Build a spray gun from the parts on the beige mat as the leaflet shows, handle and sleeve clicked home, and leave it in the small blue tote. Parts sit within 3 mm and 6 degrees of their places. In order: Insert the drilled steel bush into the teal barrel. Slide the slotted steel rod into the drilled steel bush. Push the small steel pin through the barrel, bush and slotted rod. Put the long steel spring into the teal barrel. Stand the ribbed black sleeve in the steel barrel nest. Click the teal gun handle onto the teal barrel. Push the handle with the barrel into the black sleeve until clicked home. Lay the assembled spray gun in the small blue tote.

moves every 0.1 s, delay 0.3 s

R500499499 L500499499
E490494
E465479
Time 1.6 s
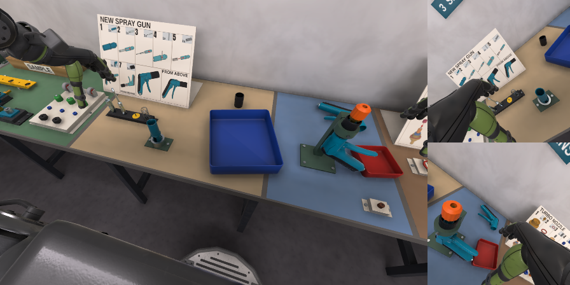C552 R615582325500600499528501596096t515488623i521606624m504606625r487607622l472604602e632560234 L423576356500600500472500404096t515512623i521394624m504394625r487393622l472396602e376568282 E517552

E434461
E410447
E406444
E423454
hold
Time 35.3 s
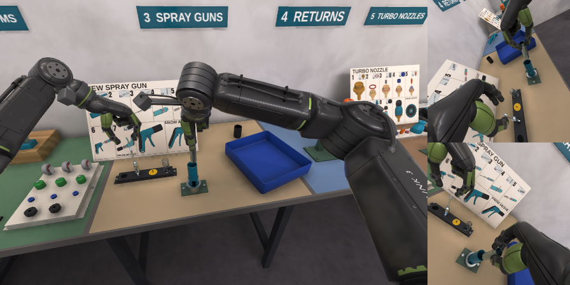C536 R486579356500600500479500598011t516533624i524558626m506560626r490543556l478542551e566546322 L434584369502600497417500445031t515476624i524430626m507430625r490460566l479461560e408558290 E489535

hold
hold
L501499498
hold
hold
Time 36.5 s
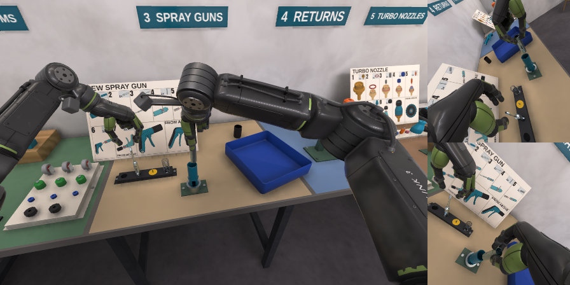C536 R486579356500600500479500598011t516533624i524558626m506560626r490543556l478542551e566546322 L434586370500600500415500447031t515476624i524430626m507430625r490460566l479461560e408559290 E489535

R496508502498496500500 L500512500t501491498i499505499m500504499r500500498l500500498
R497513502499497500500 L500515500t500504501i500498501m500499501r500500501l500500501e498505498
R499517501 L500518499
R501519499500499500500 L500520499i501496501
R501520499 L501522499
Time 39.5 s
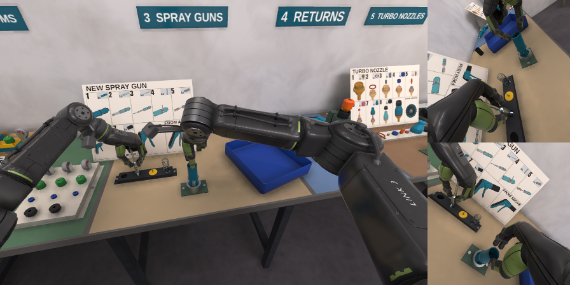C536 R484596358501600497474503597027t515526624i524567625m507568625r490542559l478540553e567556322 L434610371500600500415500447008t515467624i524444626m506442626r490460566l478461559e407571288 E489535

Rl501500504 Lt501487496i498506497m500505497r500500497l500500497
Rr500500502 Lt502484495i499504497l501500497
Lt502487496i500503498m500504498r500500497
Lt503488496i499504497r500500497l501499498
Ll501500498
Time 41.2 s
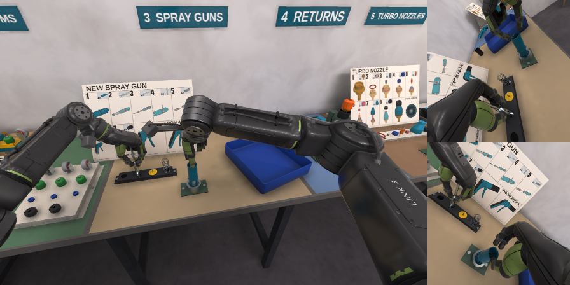C536 R485594357501600497474503597022t515529624i524565625m507565625r490540566l479539560e567554322 L434609370500600500415499447005t515465624i524446626m507443625r490459557l478458552e407570288 E489535

R539506500513497504500t500503499i500499499m500498499r500500499l500500499e548509486 L503454498503486499500t502487495i498507497m500506497
R533512499514497504500t500498500i500501500m500501500r501500500l500499500e540515486 L506456496503484499500t502485495i498508497m500507497
R522517499515498504500t500499500i501500500m500501500l500499500 L511463495504482499500t502486495
R514522499515498504500t500498501i500500501m500501501 L517475494504480499500
R507527498515498505500 L523485492504478499500e492495495
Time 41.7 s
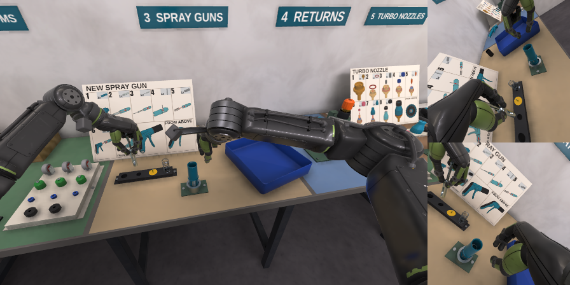C536 R499593359495599515471485594016t515532624i523563624m507562625r490540565l479539559e587557317 L435591370500600503425502434005t515465624i524446626m506444625r490457556l478458551e401564285 E489536

R504528497516499505500l500501500e508516493 L528490491504478499500e495495496
R502527497516499505500e508528491 L531493490504477499500
R501524498514498505500e506533490 L532495490504477499500
R501520498510499503500 L533495490505477498500
R500510499507499502500 L533494490505476498500
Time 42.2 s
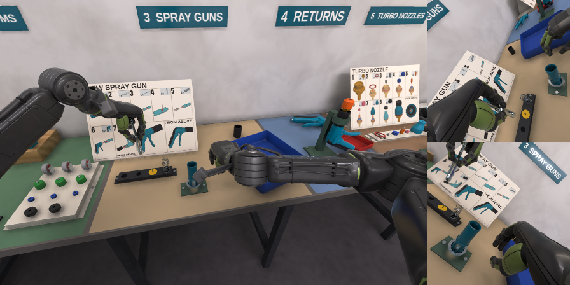C536 R504605359486590541471456585018t515530624i523564625m507563625r490540566l478539560e596569312 L446581367499599510454509412005t515464624i524446626m506444625r490457556l478458551e398561283 E489535

R500504499 L532494489505476498500
L532494489505477499500
L532495489504477499500
L533496489504477498500
L532496490504477498500e538488517
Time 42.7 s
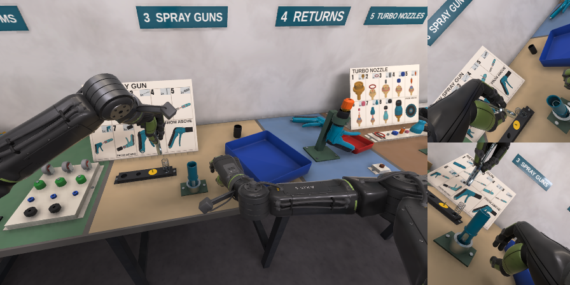C536 R504612359481583552472444578018t515530624i523563625m507563625r490540566l478539560e597576309 L463579362495598518495518402005t515464624i524446626m506444625r490457556l478458551e407559289 E489535

L530498490504478499500e541480515
R499499499 L528504490504480499500e537482511
L524511491504482499500e534487508
L516510494503487500500e526490505
L509507495501492500500e517495503
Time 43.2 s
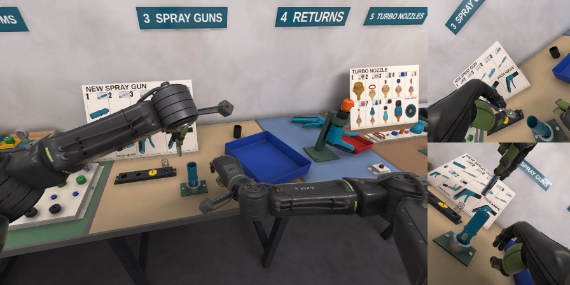C536 R504613359481583552472444578018t515530624i523563625m507563625r490540566l478539560e597577309 L480578358489597522535524410005t515464624i524446626m506444625r490457556l478458551e427553298 E489535

L503503497e506500501
L500501498500499499500e501499500
Le500500500
hold
hold
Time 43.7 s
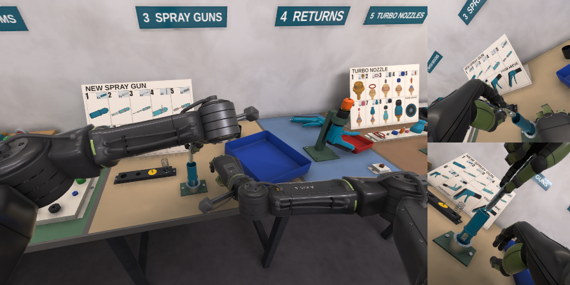C536 R504612359481583552472444578018t515530624i523563625m507563625r490540566l478539560e596576309 L486582356485596522550527418005t515464624i524446626m506444625r490457556l478458551e434549300 E489535

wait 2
R499498499 L498499499
hold
L499499499
hold
R499499499
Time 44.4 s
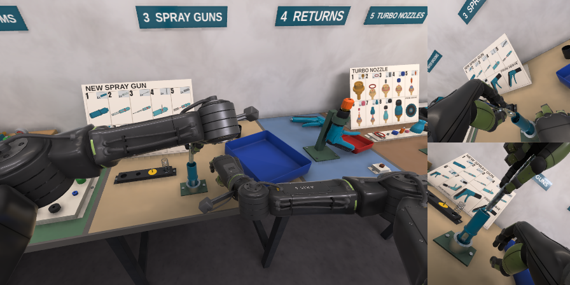C536 R504612359481583552472444578018t515530624i523563625m507563625r490540566l478539560e596576309 L486582356486596522551526418005t515464624i524446626m506444625r490457556l478458551e434549299 E489535

L500502499501500501500
L500507498502500502500e501499500
L501512497503499503500e503497500
L501513497503499503500e504494500
L501511498502500502500e504493500
L500505498501500501500e502491499
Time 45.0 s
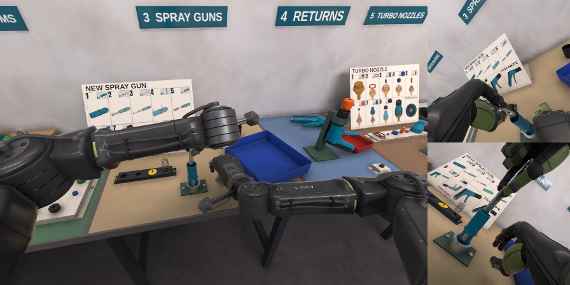C536 R504612359481583552472444578018t515530624i523563625m507563625r490540566l478539560e596576309 L486585356483595525550530419005t515464624i524446626m506444625r490457556l478458551e435549300 E489535

L500502497
L500500497
L500499497
L501500497
L500500498499500499500
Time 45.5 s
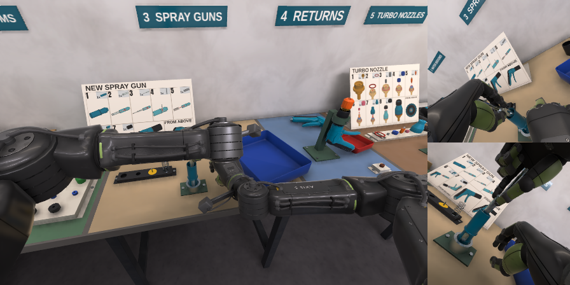C536 R504612359481583552472444578018t515530624i523563625m507563625r490540566l478539560e596576309 L487589355481595526550532420005t515464624i524446626m506444625r490457556l478458551e436546299 E489536

L499499500496500498500
L496499503493500496500
L495500505492500494500
L494501506490500493500
L494503508488500493500
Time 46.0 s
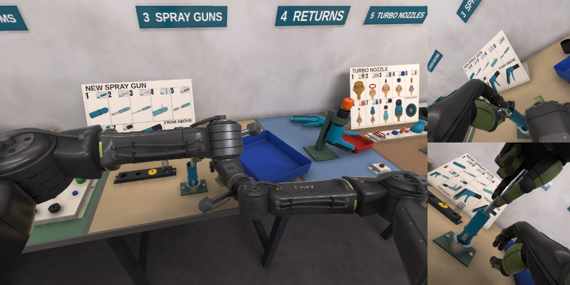C536 R504612359481583552472444578018t515530624i523563625m507563625r490540566l478539560e596576309 L487590355484596521551526418004t515464624i524446626m506444625r490457556l478458551e435547299 E489535

L495502507490500494500
L497500503
hold
hold
hold
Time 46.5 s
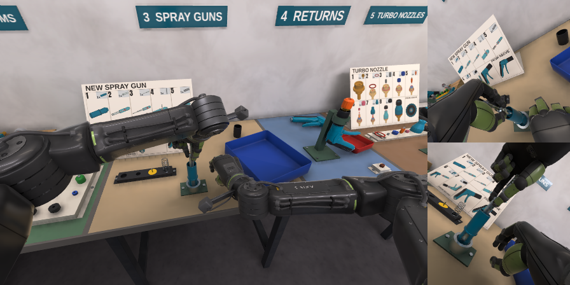C536 R504612359481583552472444578018t515530624i523563625m507563625r490540566l478539560e596576309 L485591358494600505553507415004t515464624i524446626m506444625r490457556l478458551e433549299 E489535

L499504499500500500500
L498509500
L498511500499500499500
L499510500
L499506500
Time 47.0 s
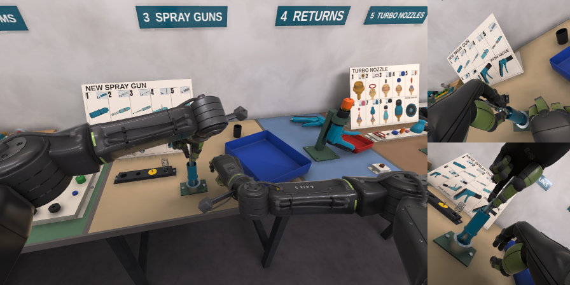C536 R504612359481583552472444578018t515530624i523563625m507563625r490540566l478539560e596576309 L485593358494600505553507415004t515464624i524446626m506444625r490457556l478458551e433550299 E489535

hold
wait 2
Lt501493498i499505498m500504498
Lt499500500i500501500m500501500
Lt500502500i500498500m500498500
Lt500504500i500496500m500496500
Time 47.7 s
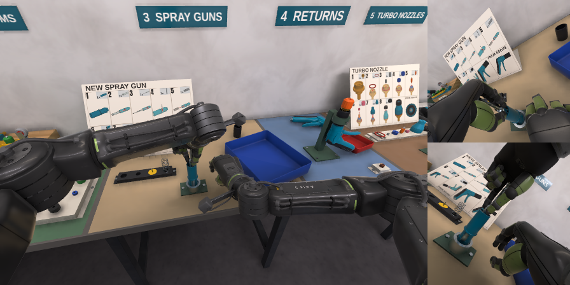C536 R504612359481583552472444578018t515530624i523563625m507563625r490540566l478539560e596576309 L485596358495600504553506415004t515464624i524445626m506444625r490457556l478458551e433552299 E489535

Lt500505500i500491500m500494500r500501502l500501501
Lt500505500i499492500m500495500r500500504l501503503
Lt500501501i499495500r500501504l501502505
Lr500503504
Li500501500r500503504
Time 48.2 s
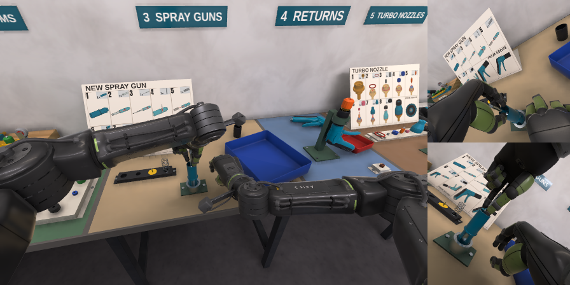C536 R504612359481583552472444578018t515530624i523563625m507563625r490540566l478539560e596576309 L485596358495600504553506415016t515470624i525439626m506438626r490457557l478459551e433552299 E489535

Lt500499500r500501504l500499503
Lr500499503
Lr500500502l500500502
Lr500500502l500500501
L499497499e501495500
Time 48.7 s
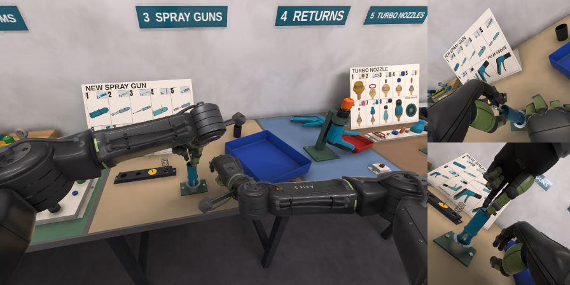C536 R504612359481583552472444578018t515530624i523563625m507563625r490540566l478539560e596576309 L485596358495600504553506415018t515470625i524437626m506436625r490460564l478460557e433552299 E489535

L499493499499500499500l501500501
L499485499
L499478498499500498500
L499473498498500498500
L498472498498500498500
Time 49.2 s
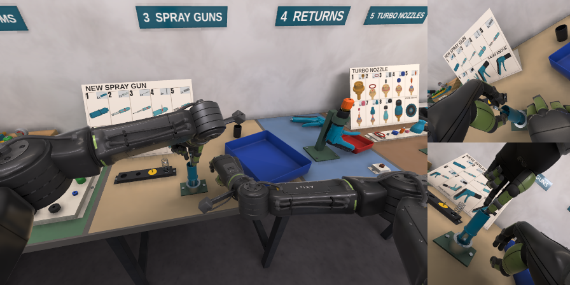C536 R504612359481583552472444578018t515530624i523563625m507563625r490540566l478539560e596576309 L485594358496600503553505415017t515469625i524437626m506436625r490460566l479460559e433550299 E489535

L499475499499500498500
L499482499499500498500
L500490499
hold
hold
